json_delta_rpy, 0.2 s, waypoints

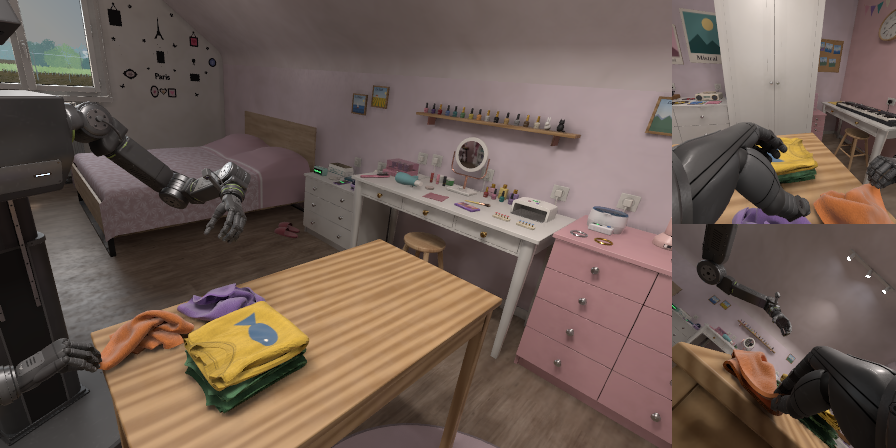R 478 -91 830, 24 75 -62, 19 59 79, 0, tips 11 31 105, 14 42 105, 4 44 107, -10 38 102, -23 39 92. L 522 211 1011, -7 -72 -70, -95 26 -17, 60, tips 12 -3 105, 18 -75 106, 3 -75 105, -11 -76 102, -23 -75 92. Base. Camera 1125 -389 1387, -39 84 -37, 89 45 8

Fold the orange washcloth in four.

{"right": {"position": {"x": 0.1, "y": 2.9, "z": 25.7}, "rotation": {"roll": -1.1, "pitch": 0.6, "yaw": -1.8}, "thumb": {"thumb_x": 3.5, "thumb_y": 19.3, "thumb_z": -7.6}, "index": {"index_x": 2.3, "index_y": -11.0, "index_z": -4.3}, "middle": {"middle_x": -0.6, "middle_y": -7.2, "middle_z": -3.3}, "ring": {"ring_x": 0.0, "ring_y": -0.1, "ring_z": -0.1}, "little": {"little_x": 0.1, "little_y": -0.1, "little_z": 0.0}}, "left": {"position": {"x": -0.1, "y": -0.1, "z": 0.0}, "grip": 0.75, "thumb": {"thumb_x": 0.1, "thumb_y": 0.6, "thumb_z": -0.1}, "index": {"index_x": 0.0, "index_y": -0.2, "index_z": 0.0}, "middle": {"middle_x": 0.0, "middle_y": -0.2, "middle_z": 0.0}, "ring": {"ring_x": 0.0, "ring_y": -0.2, "ring_z": 0.0}, "little": {"little_x": -0.7, "little_y": -3.0, "little_z": -1.3}}, "base": {"forward": 0.1, "left": -0.3, "turn_left": 0.0}}
